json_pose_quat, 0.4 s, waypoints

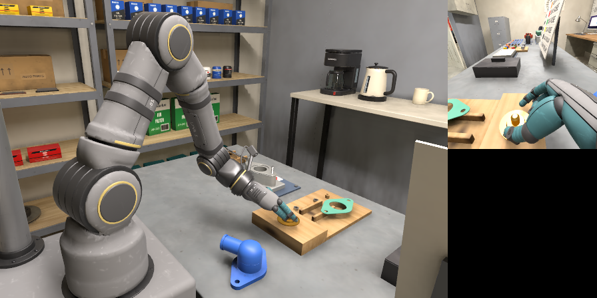R 464 -45 875, 72 -20 -67, -26 -97 0, 26, tips 13 13 105, 13 67 106, 5 37 63. Base. Camera -52 -458 1266, 58 74 -34, 79 -61 2
{"arm": {"position": [0.464, -0.045, 0.875], "rotation": [0.056, 0.906, -0.119, 0.403], "gripper": 0.026, "thumb": [0.013, 0.013, 0.105], "index": [0.013, 0.067, 0.106], "middle": [0.005, 0.037, 0.063]}, "base": [0.000, 0.000, 0.000]}

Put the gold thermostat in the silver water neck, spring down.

{"arm": {"position": [0.467, -0.046, 0.871], "rotation": [0.053, 0.905, -0.122, 0.404], "gripper": 0.019, "thumb": [0.013, 0.018, 0.105], "index": [0.013, 0.060, 0.106], "middle": [0.005, 0.036, 0.063]}}
